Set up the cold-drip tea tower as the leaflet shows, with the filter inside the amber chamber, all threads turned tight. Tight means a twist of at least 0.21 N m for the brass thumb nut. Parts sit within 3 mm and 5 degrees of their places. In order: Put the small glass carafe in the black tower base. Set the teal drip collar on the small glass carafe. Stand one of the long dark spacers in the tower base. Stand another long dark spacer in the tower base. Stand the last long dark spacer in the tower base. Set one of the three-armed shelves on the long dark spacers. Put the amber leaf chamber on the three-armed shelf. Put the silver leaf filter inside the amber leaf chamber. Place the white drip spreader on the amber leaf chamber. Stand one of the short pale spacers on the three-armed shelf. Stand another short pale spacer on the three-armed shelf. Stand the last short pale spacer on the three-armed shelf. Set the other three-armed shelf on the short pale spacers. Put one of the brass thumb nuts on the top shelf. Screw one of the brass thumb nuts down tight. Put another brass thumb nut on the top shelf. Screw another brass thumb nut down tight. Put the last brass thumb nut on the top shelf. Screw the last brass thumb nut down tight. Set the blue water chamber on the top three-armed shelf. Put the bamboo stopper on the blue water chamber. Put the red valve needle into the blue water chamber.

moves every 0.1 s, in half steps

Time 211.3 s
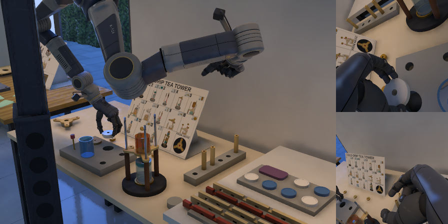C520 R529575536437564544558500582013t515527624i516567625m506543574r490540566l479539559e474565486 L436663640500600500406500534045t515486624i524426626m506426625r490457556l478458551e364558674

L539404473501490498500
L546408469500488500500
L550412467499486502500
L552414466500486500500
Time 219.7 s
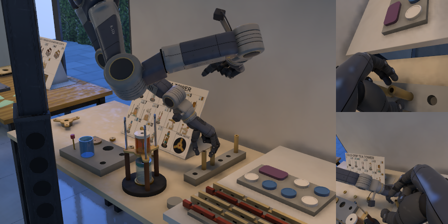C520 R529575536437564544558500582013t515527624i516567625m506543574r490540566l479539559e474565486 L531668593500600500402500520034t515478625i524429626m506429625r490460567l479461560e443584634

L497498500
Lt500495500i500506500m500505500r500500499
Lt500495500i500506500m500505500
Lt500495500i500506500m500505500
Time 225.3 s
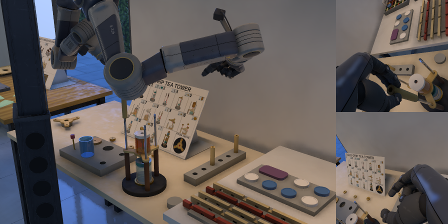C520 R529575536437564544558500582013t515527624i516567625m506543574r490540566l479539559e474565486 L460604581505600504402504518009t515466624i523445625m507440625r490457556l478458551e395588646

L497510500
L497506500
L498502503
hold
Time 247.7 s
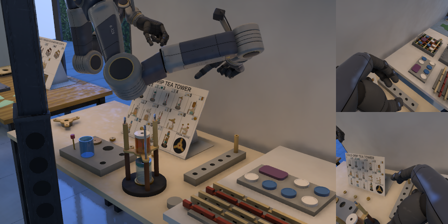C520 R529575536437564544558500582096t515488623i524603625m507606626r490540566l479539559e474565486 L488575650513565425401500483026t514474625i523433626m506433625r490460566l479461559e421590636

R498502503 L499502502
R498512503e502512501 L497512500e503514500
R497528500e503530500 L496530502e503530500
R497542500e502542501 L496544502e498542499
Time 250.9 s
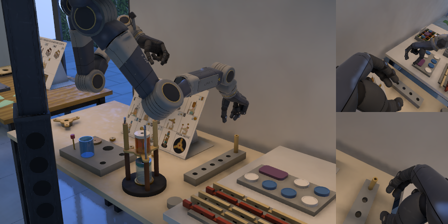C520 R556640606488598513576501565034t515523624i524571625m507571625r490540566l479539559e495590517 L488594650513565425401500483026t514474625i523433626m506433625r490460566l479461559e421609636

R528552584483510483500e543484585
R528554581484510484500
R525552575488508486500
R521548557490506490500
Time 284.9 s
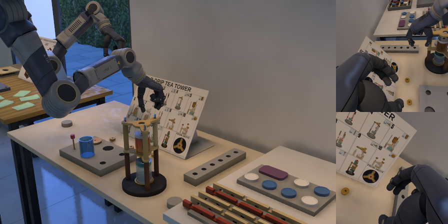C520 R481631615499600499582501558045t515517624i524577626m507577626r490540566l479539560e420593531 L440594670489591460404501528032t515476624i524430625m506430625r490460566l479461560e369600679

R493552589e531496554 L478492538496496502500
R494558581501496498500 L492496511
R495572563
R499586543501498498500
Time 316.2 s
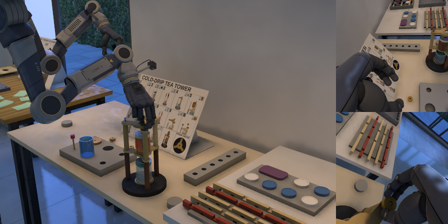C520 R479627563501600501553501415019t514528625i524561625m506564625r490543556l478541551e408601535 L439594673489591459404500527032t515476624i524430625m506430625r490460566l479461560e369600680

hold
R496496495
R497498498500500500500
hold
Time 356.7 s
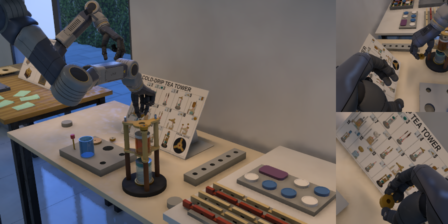C520 R473637619501600500543499590018t515530624i524565625m506562625r490543556l478541551e430581525 L439594673489590459404500527032t515476624i524430625m506430625r490460566l479461560e368600680

R541444419499508502500
R540444420500508500500e493470451
R537446421500508500500e492468453
R537448421500506500500t502513497i498492498e490470459
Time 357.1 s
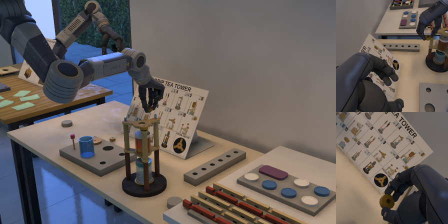C520 R482625601501600500548499588018t515530624i524565625m506562625r490543556l478541551e428575514 L439594673489590459404500527032t515476624i524430625m506430625r490460566l479461560e369600680

R537454428500506500500e492474467
R530466438499506502500e493480475
R521488453e493490485
R515506469
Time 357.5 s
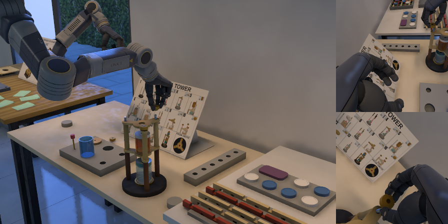C520 R488620589500600500551500586018t516530624i523565625m506562625r490543556l478541551e425571508 L439594673489591459404500527032t515476624i524430625m506430625r490460566l479461560e369600680

R506508485
R501502496
hold
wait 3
R498500503
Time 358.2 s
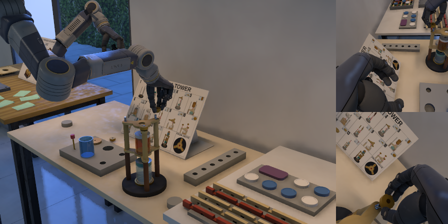C520 R489621588500600500551500586018t516530624i523565625m506562625r490543556l478541551e425571507 L439594673489591459404500527032t515476624i524430625m506430625r490460566l479461560e369600680

hold
Rt500513496i499491497m500497499
hold
hold
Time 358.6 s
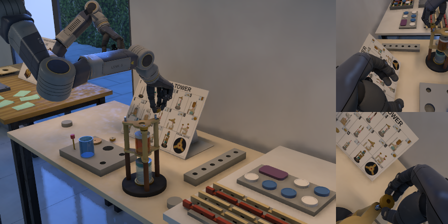C520 R489621588500600500551500586018t515530624i524565625m506562625r490543556l478541551e425571507 L439594673489591459404500527032t515476624i524430625m506430625r490460566l479461560e369600680

R496498499502500501500
R492498494505500503500
R491500491505500503500
R492502494503500502500
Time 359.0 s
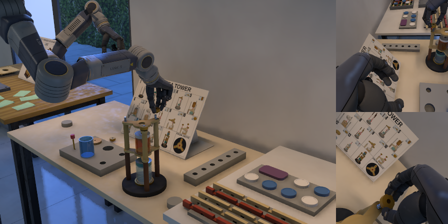C520 R488621587498600503551499586018t515530624i524565625m506562625r490543556l478541551e423572507 L439594673489591459404500527032t515476624i524430625m506430625r490460566l479461560e369600680

R493506495503500502500
R495510497502500501500
R497510500
R497510500
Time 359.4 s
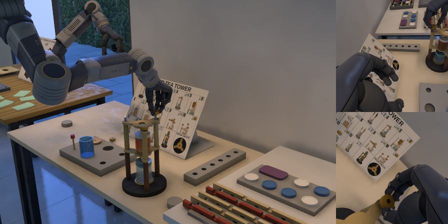C520 R487624587497600504551498586018t515530624i524565625m506562625r490543556l478541551e422574507 L439594673489591459404500527032t515476624i524430625m506430625r490460566l479461560e369600680

R497510500t503512497
R498508499
R497506500
hold
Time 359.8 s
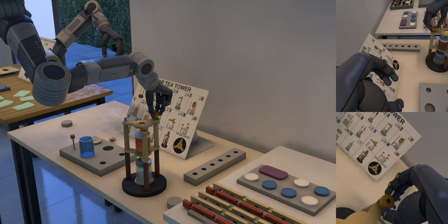C520 R487626587497600504551498586019t516530624i524565625m506562625r490543556l478541551e422575507 L439594673489591459404500527032t515476624i524430625m506430625r490460566l479461560e369600680

hold
hold
R497498500500510500500
R497498500500520500500
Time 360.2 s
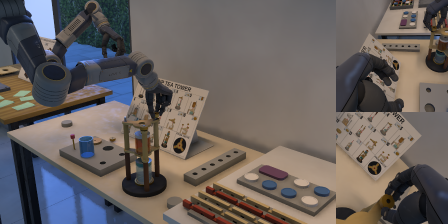C520 R487626587497600504553498584018t516530624i524565625m506562625r490543556l478541551e421575507 L439594673489591459404500527032t515476624i524430625m506430625r490460566l479461560e369600680

R496498499500528500500e491504496
R497500498500534500500
R497500498500538500500
R497498498498536499500
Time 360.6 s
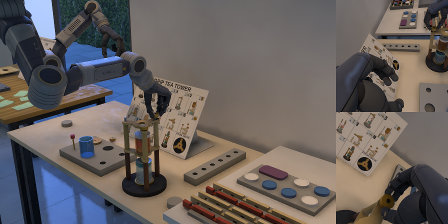C520 R487626587498600504572498569018t516530624i524565625m506562625r490543556l478541551e419577507 L439594673489591459404500527032t515476624i524430625m506430625r490460566l479461560e369600680

R498498499498530499500
R497498500497526498500e500510510
R497498500494524498500
R497498500494528498500
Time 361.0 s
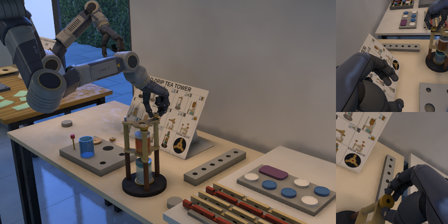C520 R487626587500600502585499552018t516530624i524565625m506562625r490543556l478541551e418580509 L439594673489591459404500527032t515476624i524430625m506430625r490460566l479461560e369600680

R496498499496550499500
R497500498499574502500e504540550
R497498498500586500500t501510497m501498500
R497498498500590500500t501512496m500497499e524528569
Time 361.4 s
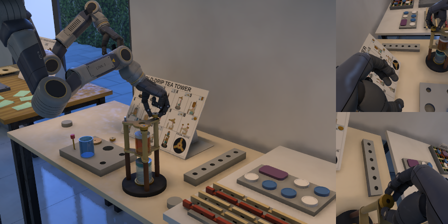C520 R487626587500600501600500506019t516530624i524565625m506562625r490543556l478541551e418588518 L439594673489591459404500527032t515476624i524430625m506430625r490460566l479461560e369600680

R497500498500590500500t501510497m500498500
R497500498498590499500t501509497i498493498e540506578
R497498498497590500500m500499500
R497498498499582502500
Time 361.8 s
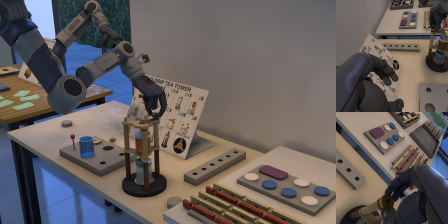C520 R486626587500600500581500442019t515529624i523564625m506562625r490543556l478541551e425590535 L439594673489591459404500527032t515476624i524430625m506430625r490460566l479461560e369600680

R496498499500552500500t502511497
hold
hold
hold
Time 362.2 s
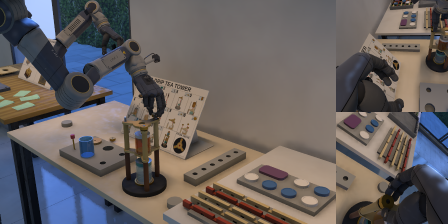C520 R486626587500600500566500425019t515529624i523564625m506562625r490543556l478541551e428590541 L439594673489591459404500527032t515476624i524430625m506430625r490460566l479461560e368600680

R500498497500494500500t501508498i499495499
R503498500500482500500t500503500i500498500m500499500e502494484
R503498500500448500500t500499500i500501500m500501500
R502500501500414500500t500498500i500502500m500503500e469502426
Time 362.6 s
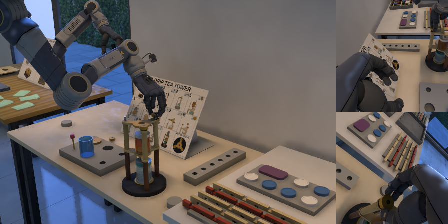C520 R487626587500600500579500438021t515527625i523565625m506562626r490543556l478541551e426590536 L439594673489590459404500527032t515476624i524430625m506430625r490460566l479461560e368600680

R497500500500400500500t500498500i500504500m500504500
R497498500500396500500t499498500i500504500m500504500e460488415
R497498500502396501500i500502500
R497500500502398501500m500504500r500498502l500499502e481460423
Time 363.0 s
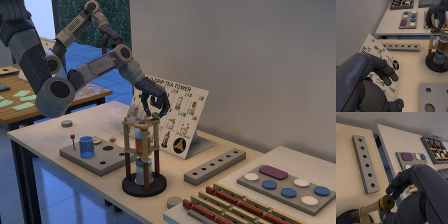C520 R487626587499600499599501511028t515525624i523569625m506567626r490543556l478541551e418587519 L439594673489591459404500527032t515476624i524430625m506430625r490460566l479461560e369600680

R497498500503402500500r500498506l500498505
R497498500503408500500i501500500
R497498500503412500500
R498498499500416500500r500500502l501500502
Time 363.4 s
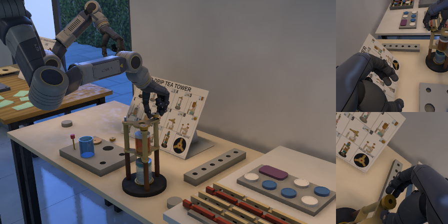C520 R486626587500600499569501573030t515524624i524569625m506570626r490540562l478539556e420576507 L439594673489591459404500527032t515476624i524430625m506430625r490460566l479461560e369600680

R498498499500418500500i500501500r500500502
R499496502502414501500r500500502l501500502
R498496503503410500500r500500502l500500502
R498496503503404500500r500500502
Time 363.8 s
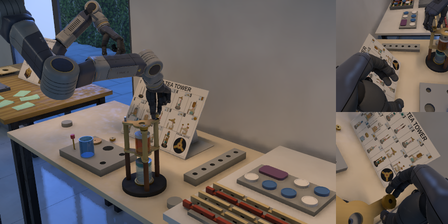C520 R486626587500600500511500599030t515524624i524570625m506570626r490540564l479539558e428571511 L439594673489591459404500527032t515476624i524430625m506430625r490460566l479461560e369600680

R497498500500400500500r500500502l500500502e570470567
R497498500500396500500
R497498500500396500500
R496498502500396500500e561458605
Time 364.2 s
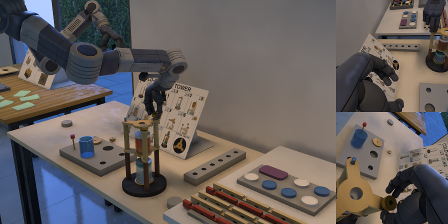C520 R486626587500600501439499579030t515524624i524570625m506570626r490540566l479539560e443564527 L439594673489591459404500527032t515476624i524430625m506430625r490460566l479461560e369600680

R497498500498402499500
R497498500498436499500
R496500499498476499500
hold
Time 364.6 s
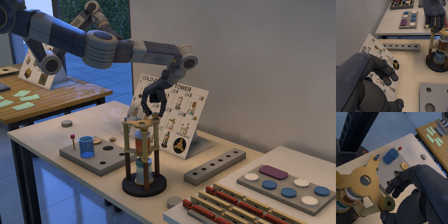C520 R486626588500600501409499542030t515524624i524570625m506570626r490541566l479539560e449559541 L439594673489590459404500527032t515476624i524430625m506430625r490460566l479461560e369600680

hold
hold
hold
hold
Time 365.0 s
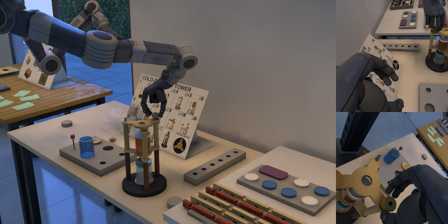C520 R486626587500600500409500542030t515524624i524570625m506570626r490541566l479539560e449559541 L439594673489591459404500527032t515476624i524430625m506430625r490460566l479461560e369600680

R498500499
hold
hold
Rt500504500i500498500m500496500
